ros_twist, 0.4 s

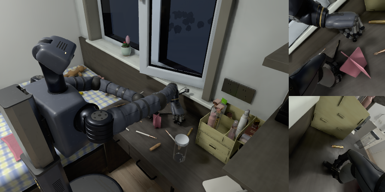R 633 -274 15, 0 0 -100, -53 -85 0, 12, tips 14 32 124, 23 58 126, 6 59 125, -9 40 59, -21 40 53. L 551 -119 14, 0 0 -100, -99 16 0, 13, tips 16 -34 123, 23 -62 125, 6 -61 125, -10 -43 56, -22 -41 51. Base. Camera -239 -703 880, 63 52 -57, 64 -77 0

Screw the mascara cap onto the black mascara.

right_twist: {linear: {x: 0.003, y: 0.008, z: 0.055}, angular: {x: 0.02, y: -0.01, z: 0.04}}
right_gripper: {position: 0.000}
right_thumb: {thumb_x: 0.000, thumb_y: 0.000, thumb_z: 0.000}
right_index: {index_x: 0.000, index_y: 0.000, index_z: 0.000}
right_middle: {middle_x: 0.000, middle_y: 0.000, middle_z: 0.000}
right_ring: {ring_x: -0.002, ring_y: 0.002, ring_z: -0.003}
right_little: {little_x: 0.000, little_y: 0.000, little_z: 0.000}
left_twist: {linear: {x: 0.000, y: -0.001, z: 0.029}, angular: {x: 0.00, y: 0.00, z: 0.00}}
left_gripper: {position: 0.000}
left_thumb: {thumb_x: 0.000, thumb_y: 0.000, thumb_z: 0.000}
left_index: {index_x: 0.000, index_y: 0.000, index_z: 0.000}
left_middle: {middle_x: 0.000, middle_y: 0.000, middle_z: 0.000}
left_ring: {ring_x: 0.000, ring_y: 0.000, ring_z: 0.000}
left_little: {little_x: 0.000, little_y: 0.000, little_z: 0.000}
cmd_vel: {linear: {x: 0.000, y: 0.000}, angular: {z: 0.000}}
